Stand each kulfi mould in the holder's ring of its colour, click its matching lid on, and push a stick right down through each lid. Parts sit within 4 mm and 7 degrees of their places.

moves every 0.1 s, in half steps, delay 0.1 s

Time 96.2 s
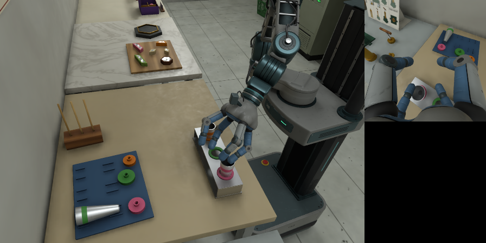C541 R524638378446567449486552584082t500449657i551500657m500551657r449500657e580560469

R397514468494514508500e459540445
R397518470494516508500
R397520468496516506500
R397520466496514506500
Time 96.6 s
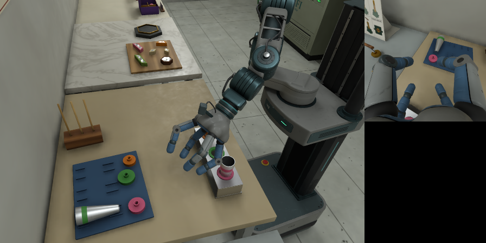C541 R502641371438563454493554584083t500449657i551500657m500551657r449500657e571567457

R399522468494514508500
R399524468494514508500
R399524466496514508500
R397522468496516508500
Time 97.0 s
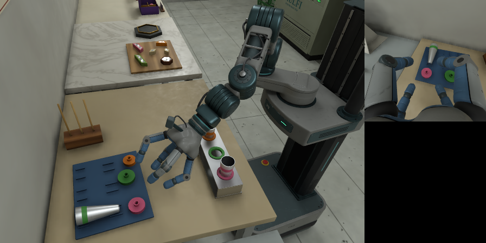C541 R480646364431560460499556583083t500449657i551500657m500551657r449500657e560576444

R399522468496516506500
R399522468494514506500
R397522466494514508500
R397522468496514508500
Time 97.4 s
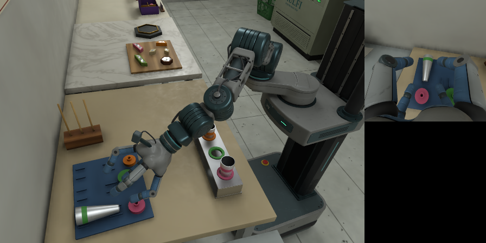C541 R458650357424556466506558581083t500449657i551500657m500551657r449500657e549588430

R405520468496514508500
R416516471496512508500
R436510477496510506500
R456508485498506504500
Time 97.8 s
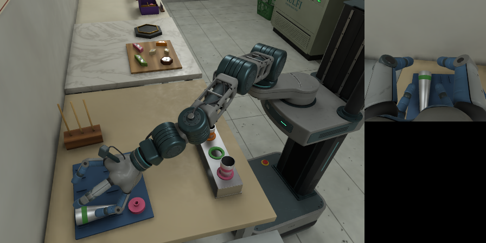C541 R438654351419552473512560579083t500449657i551500657m500551657r449500657e539603416

R478502492
R492500498498502502500
hold
hold
